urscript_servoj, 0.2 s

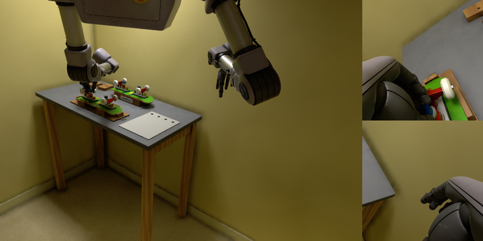R joints -36 30 139 9 -65 24, 307 -329 1006, 0 0 -100, 100 0 0, 96, tips 15 -12 123, 26 105 124, 5 106 125, -16 106 122, -40 102 103. L joints 8 0 78 -35 -74 75, 479 365 879, 0 0 -100, -37 -93 0, 13, tips 14 -32 125, 22 -61 126, 5 -60 126, -11 -40 66, -27 -37 59. Torso joints 764. Base. Camera -785 -226 1348, 90 5 -43, 10 -99 8
servoj([-0.6224, 0.5169, 2.4288, 0.1638, -1.1283, 0.4264]) # right
rq_move(0) # right
set_thumb([0.015, -0.012, 0.123]) # right
set_index([0.026, 0.105, 0.124]) # right
set_middle([0.005, 0.106, 0.125]) # right
set_ring([-0.016, 0.106, 0.122]) # right
set_little([-0.040, 0.102, 0.103]) # right
servoj([0.1398, 0.0002, 1.3633, -0.6183, -1.2946, 1.3053]) # left
rq_move(220) # left
set_thumb([0.014, -0.032, 0.125]) # left
set_index([0.022, -0.061, 0.126]) # left
set_middle([0.005, -0.060, 0.126]) # left
set_ring([-0.011, -0.040, 0.066]) # left
set_little([-0.027, -0.037, 0.059]) # left
set_torso([0.764])
set_base([0.000, 0.000, 0.0000])

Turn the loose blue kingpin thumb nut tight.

servoj([-0.6224, 0.5200, 2.4286, 0.1642, -1.1276, 0.4290]) # right
servoj([0.0370, 0.0684, 1.5064, -0.4031, -1.0862, 0.8583]) # left
rq_move(255) # left
set_thumb([0.015, -0.037, 0.123]) # left
set_index([0.021, -0.056, 0.125]) # left
set_middle([0.005, -0.057, 0.125]) # left
set_little([-0.027, -0.038, 0.058]) # left
set_base([0.000, 0.000, 0.0001])
